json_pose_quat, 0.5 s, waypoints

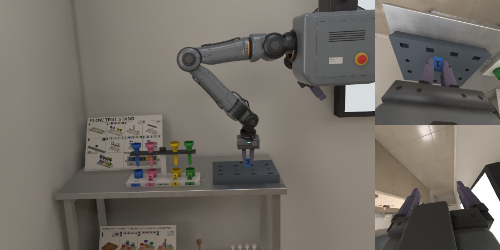R 214 -22 367, -11 -57 -81, 98 -18 0, 94. L 110 340 105, 25 -2 -97, 9 100 0, 21. Camera -1440 618 606, 98 -1 -20, -2 -100 -5
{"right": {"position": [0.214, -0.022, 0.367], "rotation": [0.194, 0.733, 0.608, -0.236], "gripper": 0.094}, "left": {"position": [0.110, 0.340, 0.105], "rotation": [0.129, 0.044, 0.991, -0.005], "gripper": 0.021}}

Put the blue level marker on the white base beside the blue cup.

{"right": {"rotation": [0.194, 0.732, 0.609, -0.236]}, "left": {"position": [0.126, 0.520, 0.188], "gripper": 0.015}}
